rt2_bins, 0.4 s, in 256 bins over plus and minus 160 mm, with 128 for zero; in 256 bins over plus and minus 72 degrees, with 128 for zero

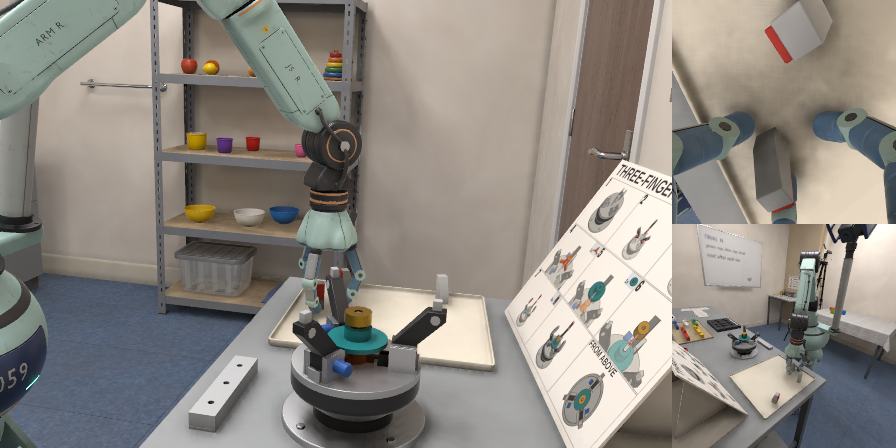R 407 265 21, -1 0 -100, 73 -68 -1, 44, tips 0 -30 147, 26 15 147, -26 15 147. Base. Camera 595 -646 372, -18 95 -24, 98 20 4

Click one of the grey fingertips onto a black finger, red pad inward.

0 128 128 128 128 128 128 195 128 132 128 125 126 128 131 126 128 128 128 128
